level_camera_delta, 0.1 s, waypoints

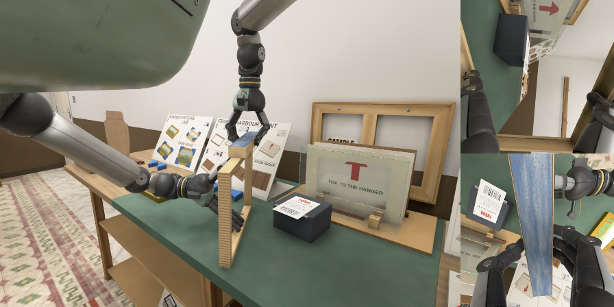R 48 126 677, -4 100 0, -97 -4 24, 38, tips 0 -27 144, 23 30 146, 0 30 146, -23 30 146. L 23 255 587, 97 2 -26, 2 -100 0, 126, tips 0 89 132, 23 -94 137, 0 -94 137, -23 -94 137. Base. Camera 368, -1 24 97, 100 2 0

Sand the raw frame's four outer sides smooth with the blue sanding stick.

R480507418500500500486t500532486i500481495m500481495r500481495 L500500499500501500500t500536462i500484479m500483479r500479474 B500499500
